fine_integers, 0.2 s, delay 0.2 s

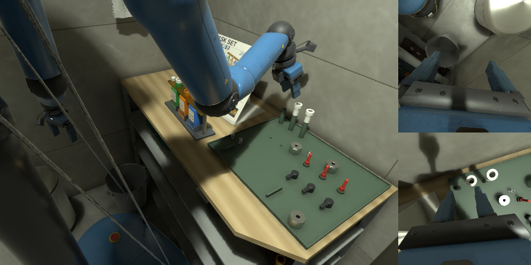R 678 -230 897, 43 -20 -88, -41 -91 0, 41. L 144 510 607, 0 0 -100, -30 95 0, 94. Base. Camera -111 -480 1290, 61 51 -61, 66 -75 2
67838,-22981,89743,28844,-6165,7216,4080,14362,50961,60678,4738,-31053,11,9400,0,0,0

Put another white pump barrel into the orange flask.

70401,-26163,87879,28823,-6168,7303,4080,14352,50981,60664,4738,-31051,12,9400,2,0,0
